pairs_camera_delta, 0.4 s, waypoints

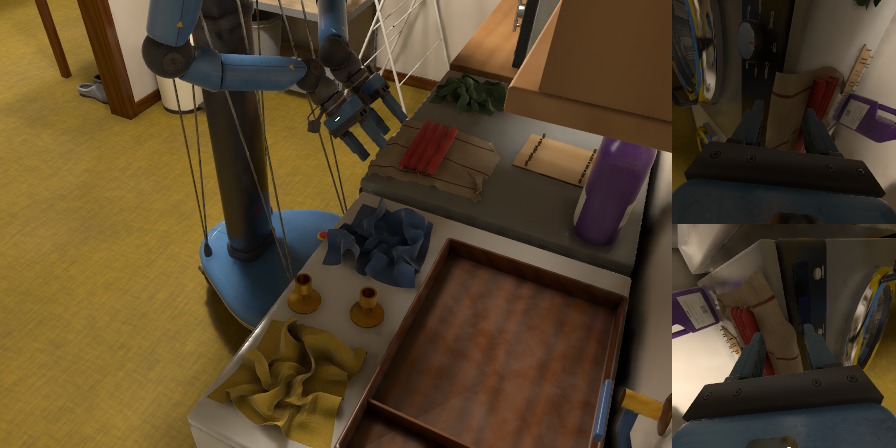R 86 -177 1315, 66 73 20, -60 34 72, 54. L 142 -250 1394, 66 73 20, 60 -34 -72, 54. Base. Camera 1610, 0 -74 -67

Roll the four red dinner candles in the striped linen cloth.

R: position x=+14 y=+16 z=+4 | L: position x=+15 y=+16 z=+5 rotation rx=+0.0 ry=+0.0 rz=+0.0 | base forward=+0 left=+0 turn_left=+0.0
